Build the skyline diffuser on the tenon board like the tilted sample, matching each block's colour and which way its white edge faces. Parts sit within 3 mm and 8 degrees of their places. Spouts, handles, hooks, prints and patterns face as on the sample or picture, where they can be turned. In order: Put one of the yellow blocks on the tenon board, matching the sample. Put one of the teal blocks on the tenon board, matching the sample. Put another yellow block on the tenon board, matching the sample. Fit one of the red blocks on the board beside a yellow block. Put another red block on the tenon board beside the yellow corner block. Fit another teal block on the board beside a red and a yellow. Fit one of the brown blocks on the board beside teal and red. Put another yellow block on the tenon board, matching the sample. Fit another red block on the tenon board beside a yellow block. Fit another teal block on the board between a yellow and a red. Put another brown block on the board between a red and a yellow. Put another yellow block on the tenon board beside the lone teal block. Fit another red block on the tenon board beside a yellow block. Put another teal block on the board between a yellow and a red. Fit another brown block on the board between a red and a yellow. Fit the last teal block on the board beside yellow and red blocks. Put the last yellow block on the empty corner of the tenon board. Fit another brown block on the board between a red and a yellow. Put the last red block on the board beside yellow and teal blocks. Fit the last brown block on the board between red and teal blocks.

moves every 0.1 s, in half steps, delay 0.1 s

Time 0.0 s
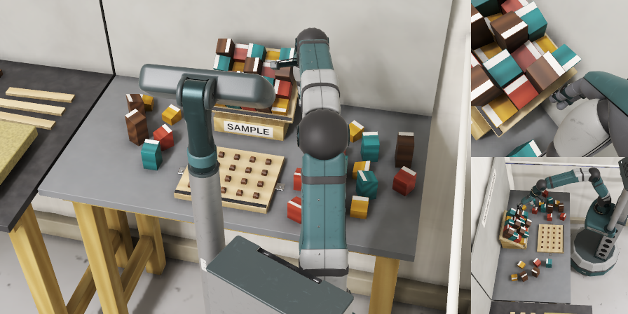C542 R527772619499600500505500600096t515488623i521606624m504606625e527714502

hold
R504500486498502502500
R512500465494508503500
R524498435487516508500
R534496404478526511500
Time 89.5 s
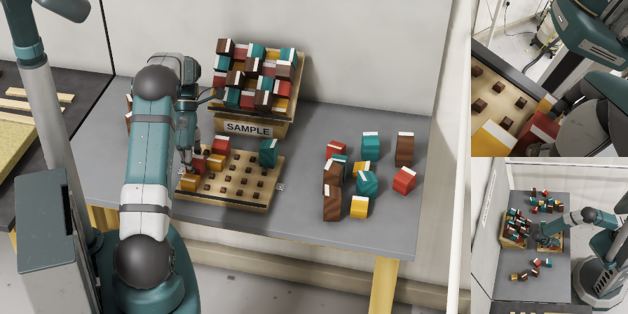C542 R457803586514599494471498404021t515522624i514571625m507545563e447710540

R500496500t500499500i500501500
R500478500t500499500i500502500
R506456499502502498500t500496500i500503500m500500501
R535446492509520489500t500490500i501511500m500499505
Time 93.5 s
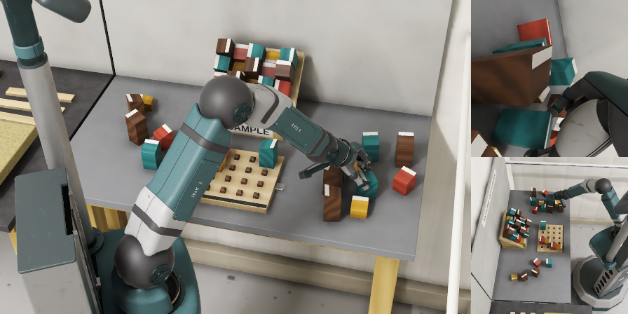C542 R564802566555583486525500597030t515516624i515578625m507544574e483694505

Rt500504500i500495500
Ri500499500
Rt500502500i501497500
Rm500500498
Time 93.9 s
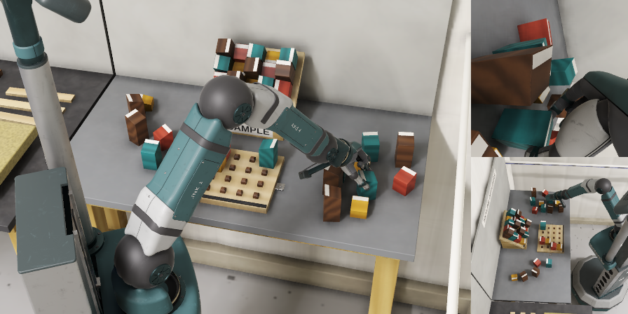C542 R564802566555582486525500597026t515518624i515575626m507544574e483694505

R500500500500502502500t500503499i501495499m500500497
R502498500503510510500t500504499i500495499m500500497
R504498500507518521500t500504500m500500497
R506498501511526528500
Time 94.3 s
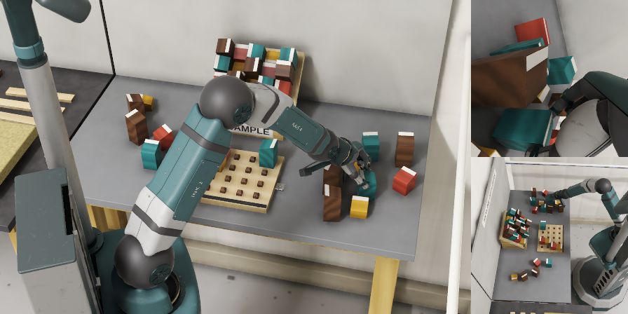C542 R564802566552584485527500596024t516519624i516573625m507544571e483694505

R508498501512534532500i500497500m500500498
R508498499516538532500
R506498497516540530500
R506498497519540527500t500504499i500496499
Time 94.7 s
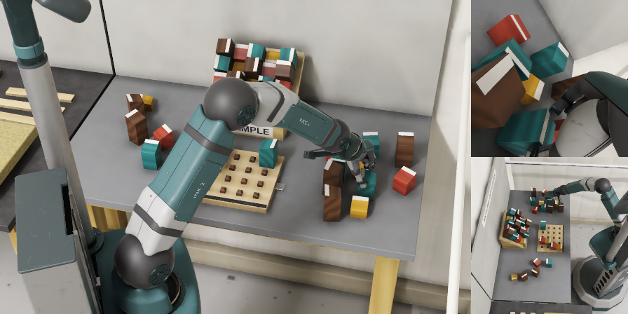C542 R564802566526595485551500586024t515519624i515573625m507544569e484696505

R506498497519540525500
R504498497521540523500
R504498497522542521500
R505500495524542519500
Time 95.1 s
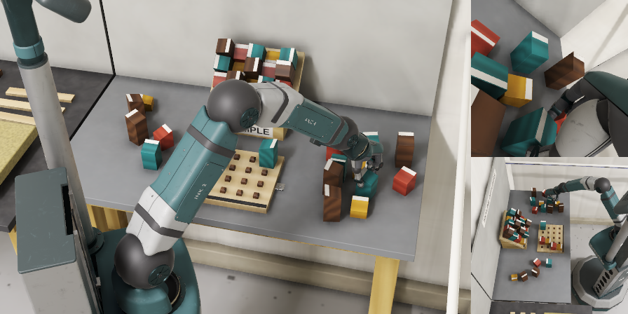C542 R564802566505600495574500567023t515520624i515572625m507544568e486696505

R505500495524542517500
R503500492526542515500
R501500492527540511500
R501500494525534509500
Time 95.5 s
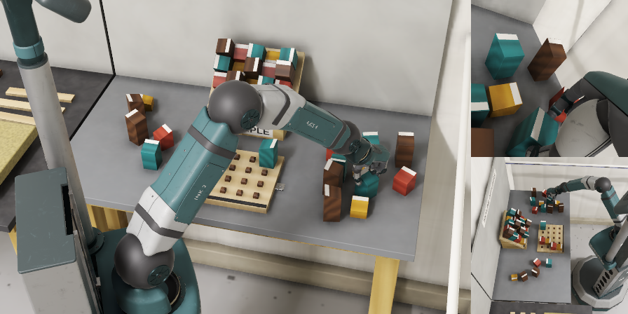C542 R565802565494599513591500541023t515520624i515572625m507544568e486696504

R500500496519526506500
R500500498512516503500
hold
hold
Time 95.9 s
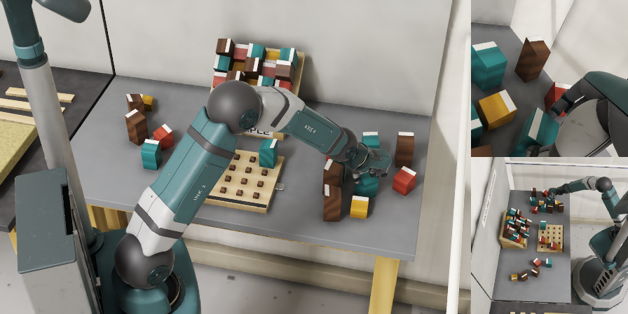C542 R565802565493596526597500526023t515520624i515572625m507544568e486695503

Rt501506500i501495500
R500494498t501511499i501490499m500500499
R500476500t501516497i502484497m500500497
R498452500500498500500
